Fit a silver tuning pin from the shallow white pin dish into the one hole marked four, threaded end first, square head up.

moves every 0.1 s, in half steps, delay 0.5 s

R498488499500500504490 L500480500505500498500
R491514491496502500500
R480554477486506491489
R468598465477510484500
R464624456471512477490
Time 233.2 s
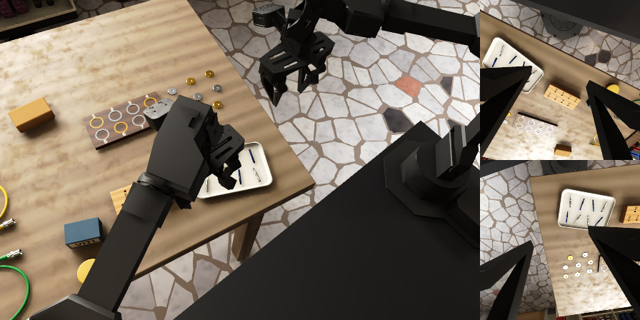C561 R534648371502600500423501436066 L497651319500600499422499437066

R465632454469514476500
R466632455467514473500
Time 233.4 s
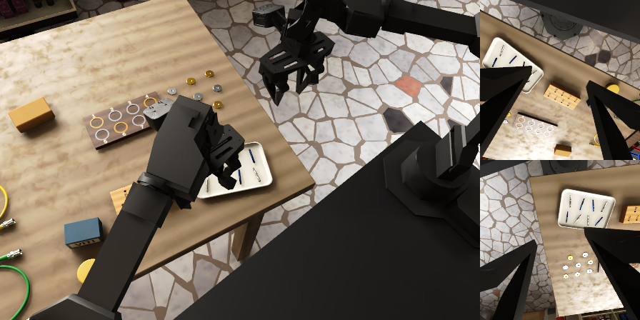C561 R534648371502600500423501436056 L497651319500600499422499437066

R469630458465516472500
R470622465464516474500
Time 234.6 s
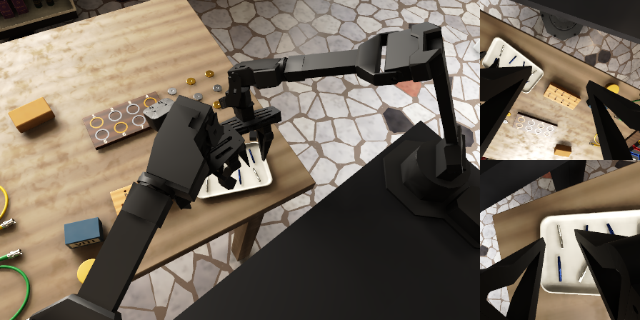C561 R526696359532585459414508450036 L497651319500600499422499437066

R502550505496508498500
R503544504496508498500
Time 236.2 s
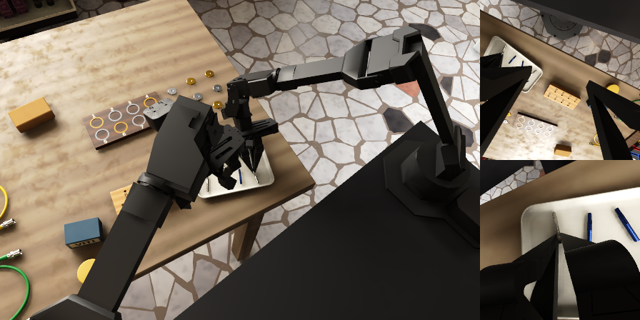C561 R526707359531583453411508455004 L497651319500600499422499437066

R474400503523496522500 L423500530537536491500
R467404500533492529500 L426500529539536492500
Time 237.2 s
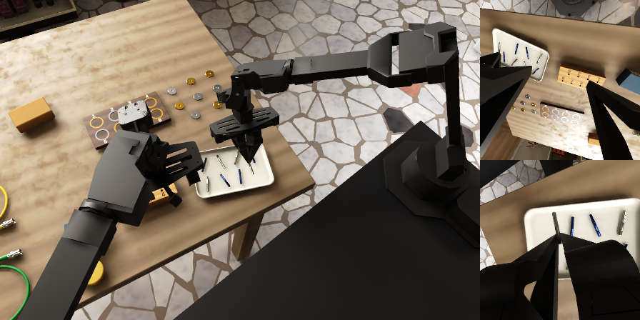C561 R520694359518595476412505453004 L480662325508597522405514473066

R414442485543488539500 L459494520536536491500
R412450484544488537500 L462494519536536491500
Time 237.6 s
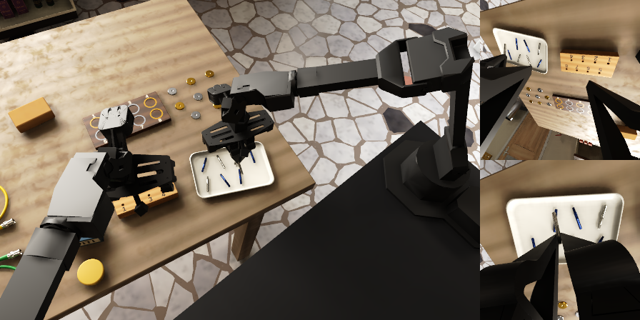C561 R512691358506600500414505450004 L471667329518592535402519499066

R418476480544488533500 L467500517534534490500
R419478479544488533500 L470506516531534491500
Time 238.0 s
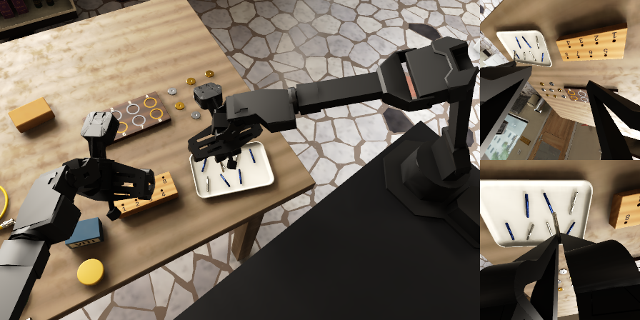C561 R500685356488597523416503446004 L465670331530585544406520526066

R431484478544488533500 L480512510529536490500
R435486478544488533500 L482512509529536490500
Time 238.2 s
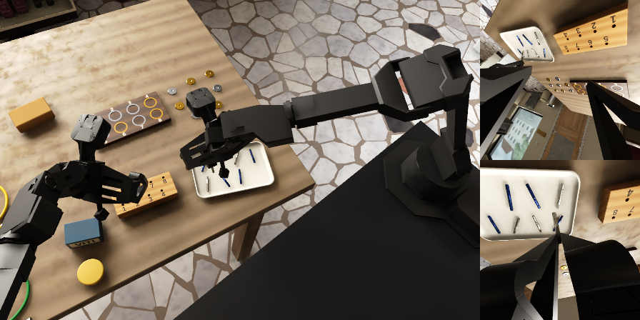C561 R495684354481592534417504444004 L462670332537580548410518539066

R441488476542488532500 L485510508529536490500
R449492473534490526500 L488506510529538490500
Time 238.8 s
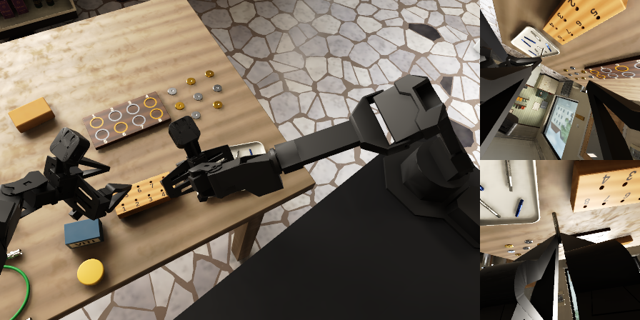C561 R480685350458567561421506439004 L456676334557565550429509570066

L495494511
R490478497 L497486510
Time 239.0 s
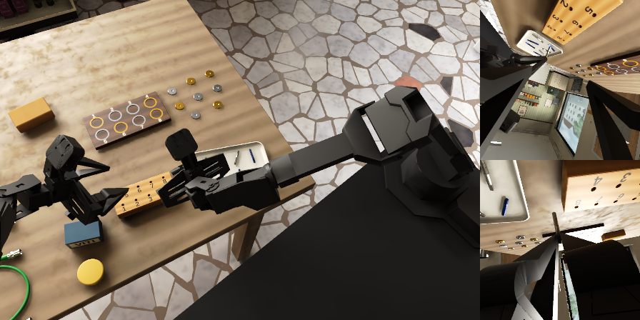C561 R476686348453559566422507438004 L455678334564560548437504578066

hold
hold
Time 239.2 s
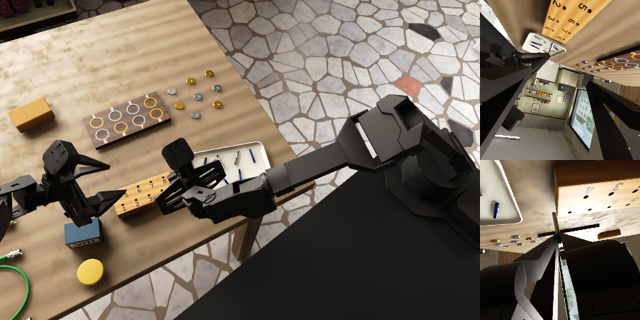C561 R475688346451556567423509437004 L455680335569556545446499584066

R484474492499500506500
R477470484497498505500
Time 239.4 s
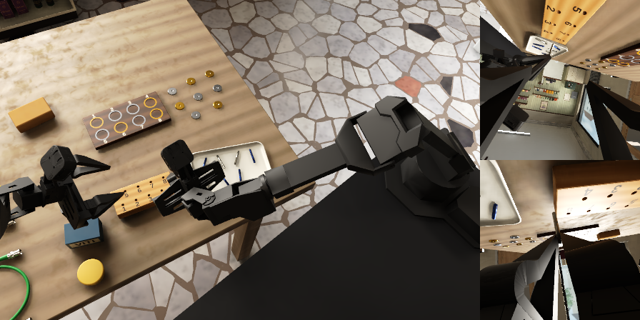C561 R474688346451555567423509437004 L454681335573553544451496587066

R470470479495496506500
R470472474493494505500
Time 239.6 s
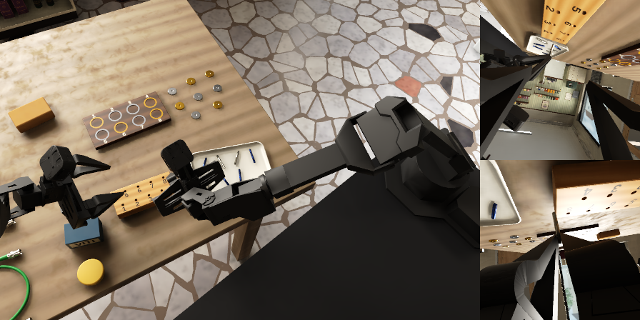C561 R474688346451555567423509437004 L454682335573553543451496587066

R470476474
R472480475494496504500
R480482481496496505500
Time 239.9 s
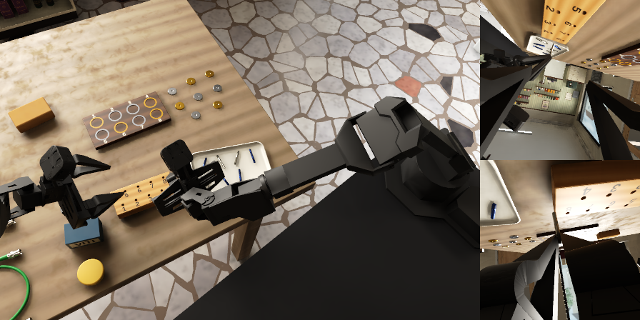C561 R474688346451555567423508437004 L454682335573553543451496587066

R488480488
hold
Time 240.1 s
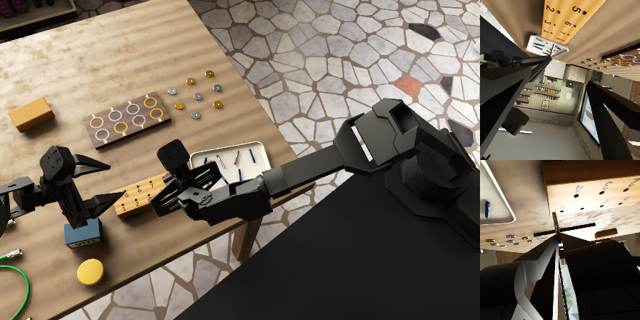C561 R472687345450556567423508436004 L454682335573553543451496587066

hold
R489482490496502505500
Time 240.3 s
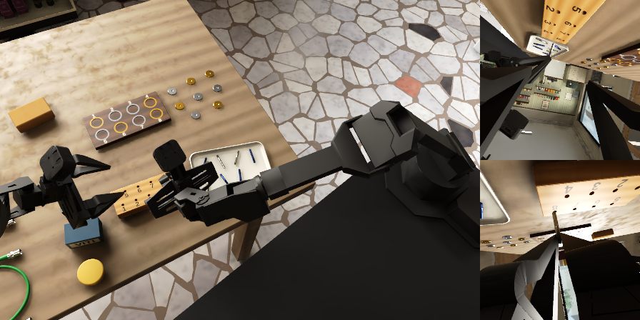C561 R470686343449556565424507435004 L454682335573553543451496587066

R488488488494502504500
R491492487493504501500
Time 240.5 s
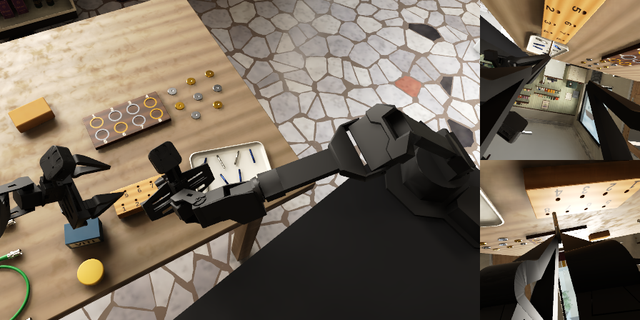C561 R469687342449557564425506434004 L454682335573553543451496587066

R493492488495504502500
R492488489
R493484492496502503500
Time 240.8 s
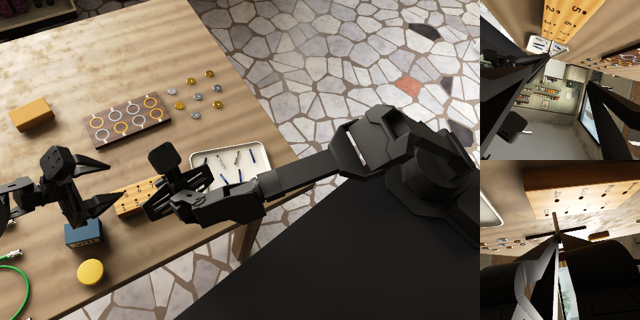C561 R469687342449558564425506434004 L454682335573553543451496587066

hold
hold
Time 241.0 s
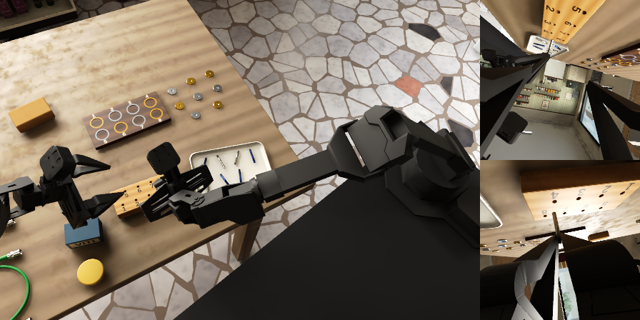C561 R468687341449558563424505435004 L454682335573553543451496587066

R495480496
R495484496500500504500
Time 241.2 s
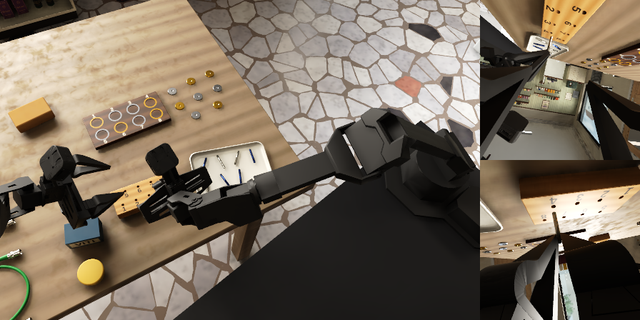C561 R468688341451560563424505436004 L454682335573553543451496587066

R495486496
R495490496501500503500
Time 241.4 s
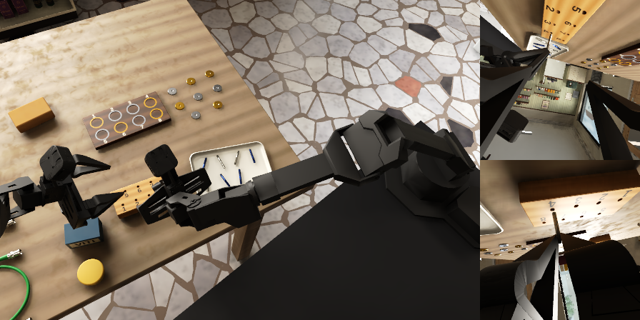C561 R468689340451560563423505436004 L454682335573553543451496587066

R495492496
R495494496502500501500
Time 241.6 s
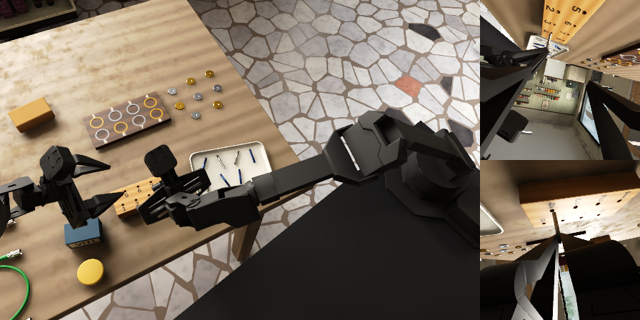C561 R468689340452561563423505436004 L454682335573553543451496587066

hold
R497494496
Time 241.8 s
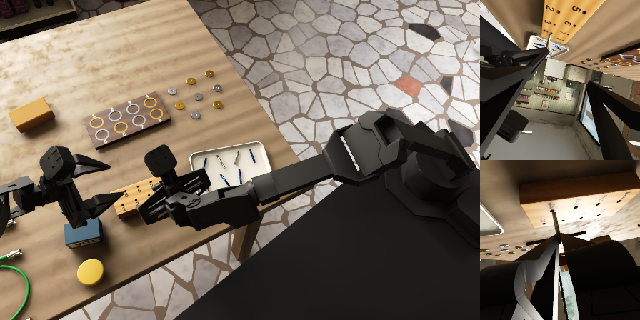C561 R468689340452561563423505436004 L454682335573553543451496587066

hold
hold
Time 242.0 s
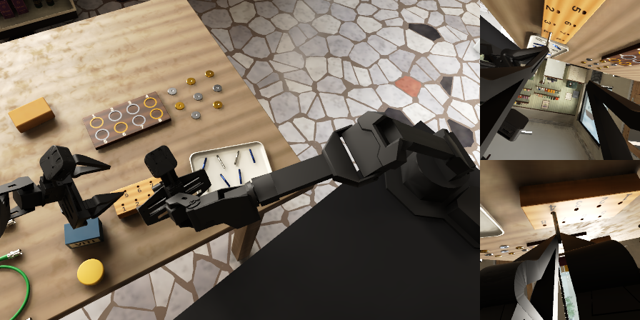C561 R468689340452561563423505437004 L454682335573553543451496587066

R495488497498500504500
R494480499
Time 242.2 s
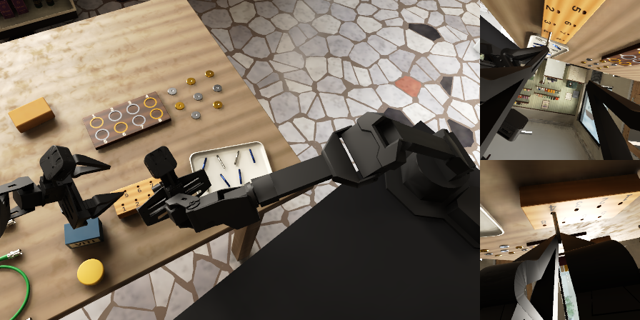C561 R468689340452561564423506437004 L454682335573553543451496587066

R494478499499502506500
R494476499
R494474499
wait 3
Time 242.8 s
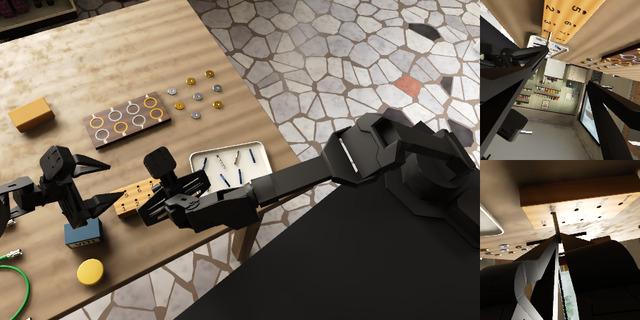C561 R468689340452561564423506437004 L454682335573552543451496587066

R494476499500500504500
R493474501501500503500
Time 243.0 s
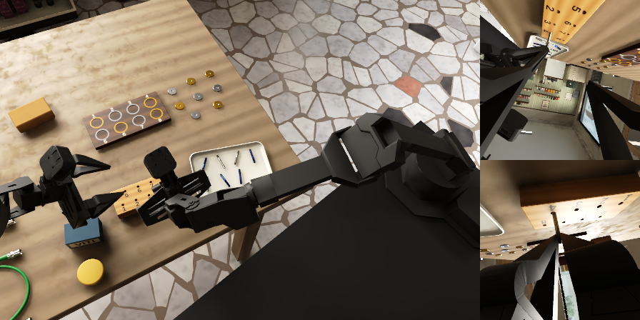C561 R468689340453561564423506437004 L454682335573552543451496587066

hold
R493476501501500503500
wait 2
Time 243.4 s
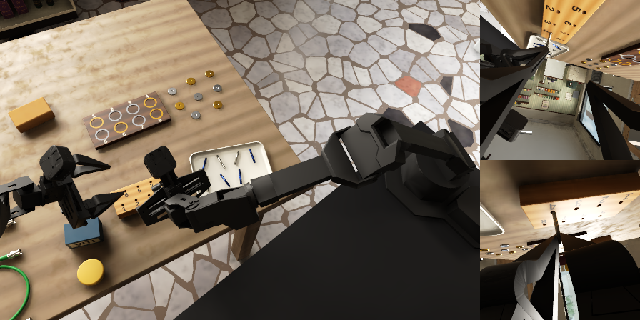C561 R468689340453560564422506437004 L454682335573552543451496587066

R496480500501500503500
R496482500502500501500
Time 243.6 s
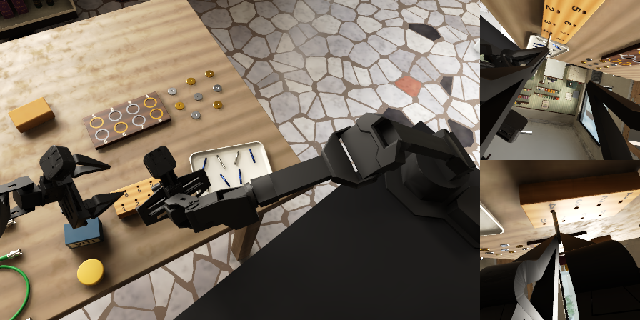C561 R468689340453560564423506437004 L454682335573552543451496587066

R496484500
R496488500
R496492500501500503500
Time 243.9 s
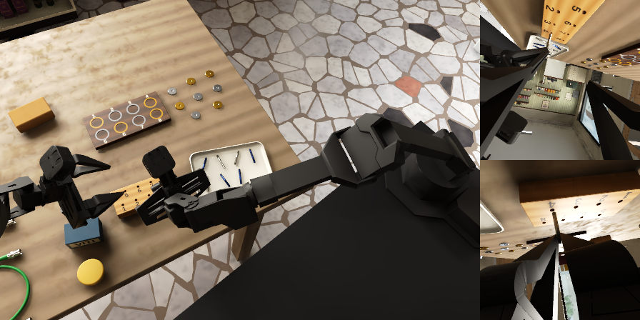C561 R468689340453560564423507437004 L454682335573552543451496587066

R496494500
R496492500501500503500
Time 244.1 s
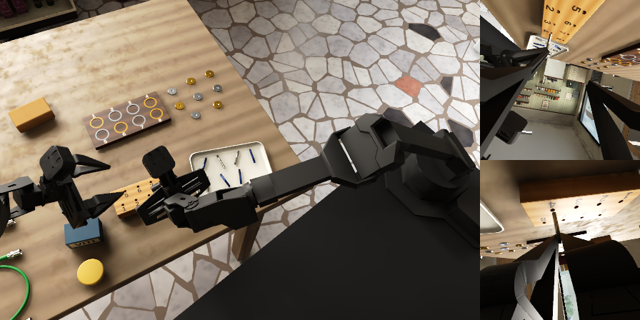C561 R468689340453560565423507437004 L454682335573552543451496587066

hold
R495490502
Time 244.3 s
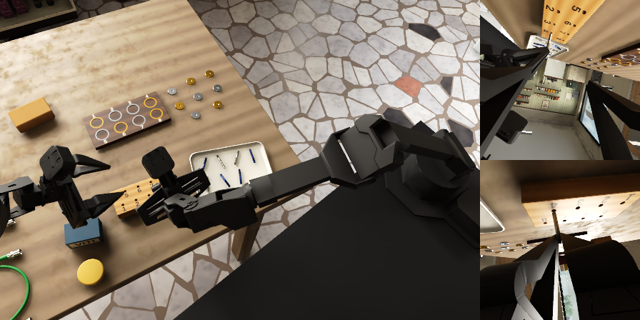C561 R468689340454560565423509437004 L454682335573552543451496587066

hold
hold
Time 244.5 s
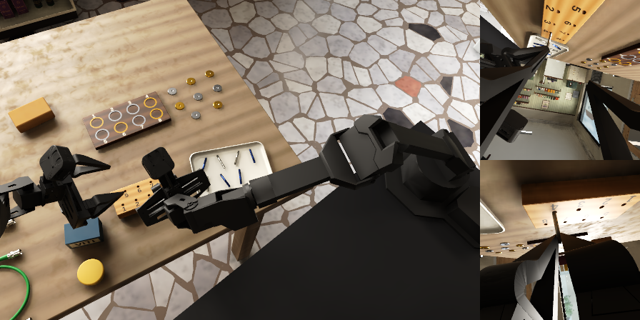C561 R468690340454560565423509437004 L454682335573552543451496587066

R493490501498500504500
R493498501496498505500
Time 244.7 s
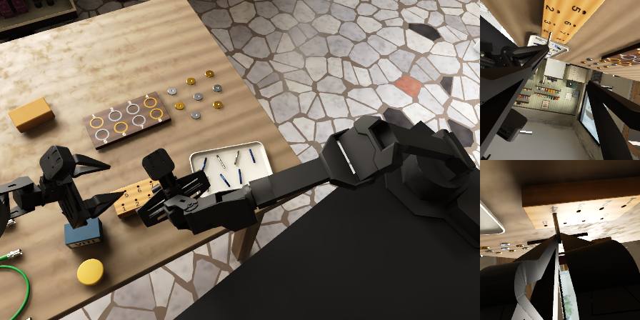C561 R468690340454560565423509437004 L454682335573552543451496587066

R492508503494498504500
R492512503
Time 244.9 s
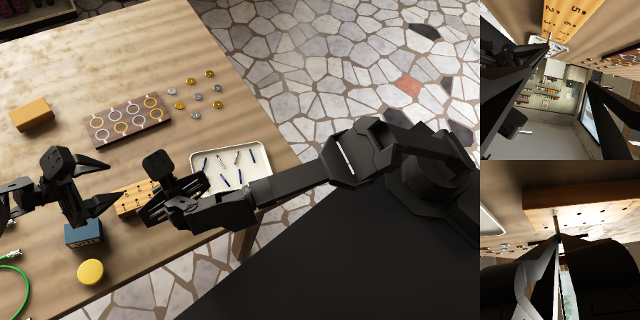C561 R468691340454560565423510437004 L454681335573552543451496587066

hold
hold
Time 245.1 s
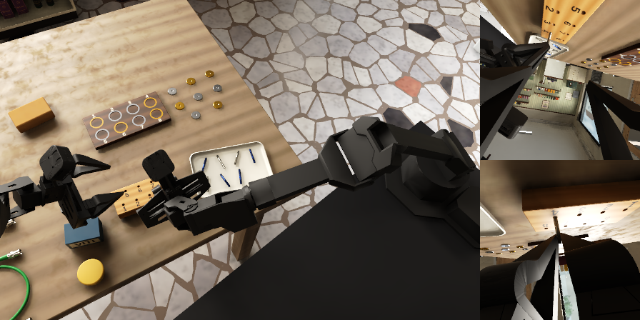C561 R468691340454560565423510437004 L454681335573552543451496587066

R496494503498500504500
hold
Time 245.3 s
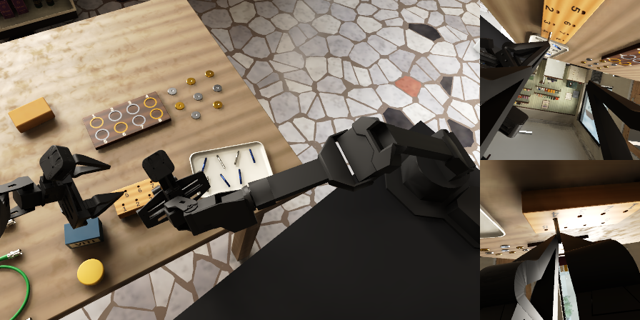C561 R468692340454561565423509437004 L454681335573552543451496587066

hold
R496490503499500502528
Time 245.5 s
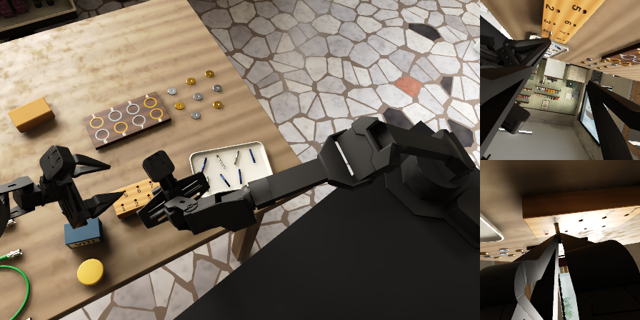C561 R468694340454561564423508436004 L454681335573552543451496587066

hold
hold
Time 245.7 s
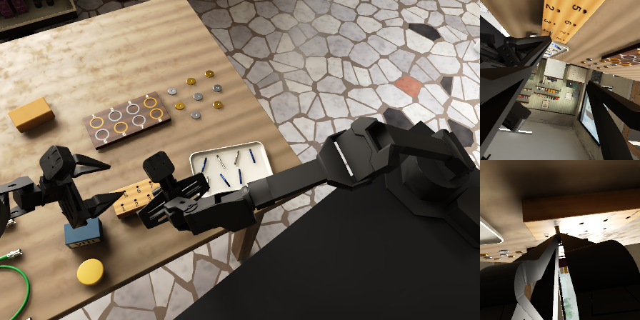C561 R468694340453562564423508436004 L454681335573552543451496587066

hold
R496484503 L497482507
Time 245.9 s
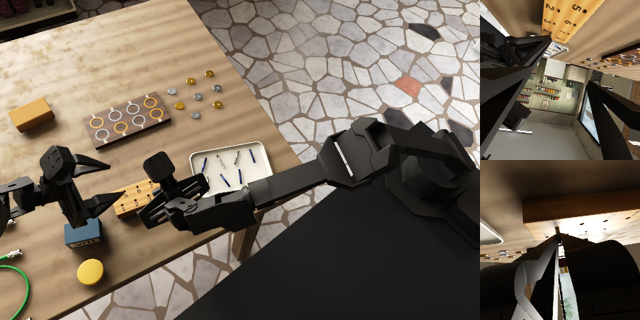C561 R468695340453561564423508436004 L454681335573552543451496587066

R498456495 L486472502
R503424484 L472458498
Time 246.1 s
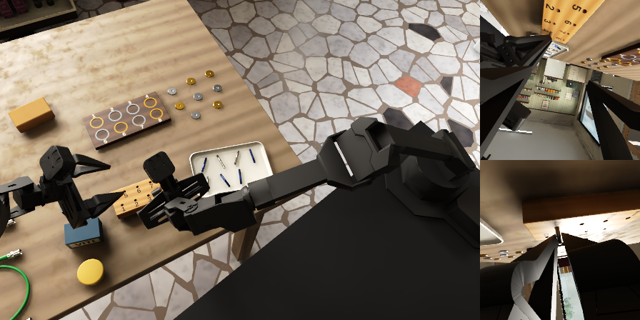C561 R468695340453562563423508436022 L454682335573552543451496587066

R513394469 L459446493
R520366450497500510500 L450432493
R527350435 L452424494510500503500
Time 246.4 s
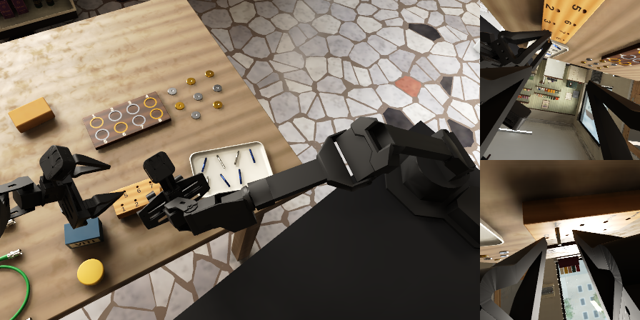C561 R468695340453562563423508436032 L454681335573552543451496587066

R534356430 L460424496
R528388447 L474436499
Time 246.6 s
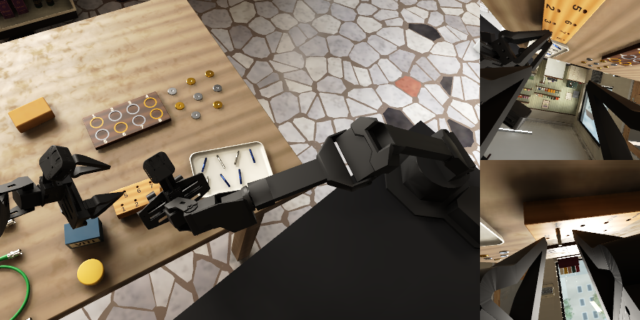C561 R468695340454562564424509436032 L454681334574552543452497588066

hold
hold
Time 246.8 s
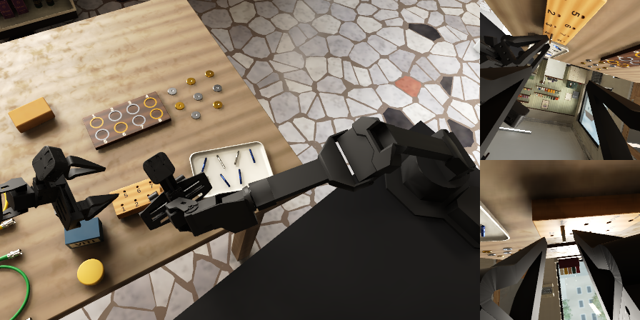C561 R470692339457563565423512437032 L451681333574553542451499587066

hold
L497462507
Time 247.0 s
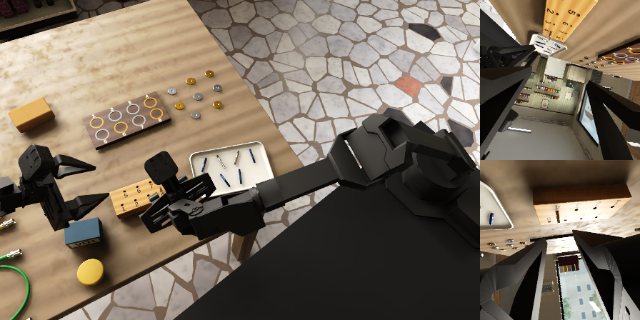C561 R472683334455562564423510437032 L447677332574552542451499587066

hold
hold
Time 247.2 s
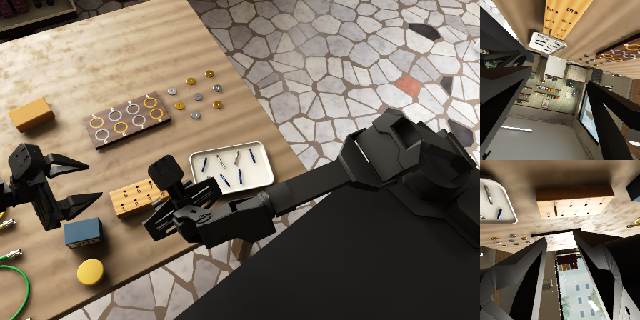C561 R475678329454562564424510436032 L445675331574552542451498587066

hold
hold
